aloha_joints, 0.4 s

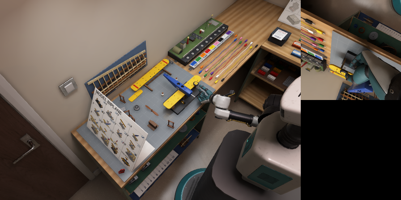R joints -25 24 115 -20 -51 -124, 378 -436 951, 86 -51 -1, -1 0 -100, 13, tips 15 27 124, 16 66 125, 6 43 74, -10 40 66, -21 39 60. Torso joints 449. Base. Camera 212 444 2071, 30 -48 -82, -87 -48 -4
[-0.432, 0.421, 2.001, -0.345, -0.895, -2.164, 0.14, 0.015, 0.027, 0.124, 0.016, 0.066, 0.125, 0.006, 0.043, 0.074, -0.010, 0.040, 0.066, -0.021, 0.039, 0.060, 0.449, 0.000, 0.000, 0.000]

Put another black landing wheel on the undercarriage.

[-0.371, 0.437, 1.951, -0.315, -0.893, -2.185, 0.14, 0.015, 0.027, 0.124, 0.015, 0.067, 0.125, 0.006, 0.043, 0.074, -0.010, 0.040, 0.066, -0.021, 0.039, 0.059, 0.449, 0.000, 0.000, 0.000]
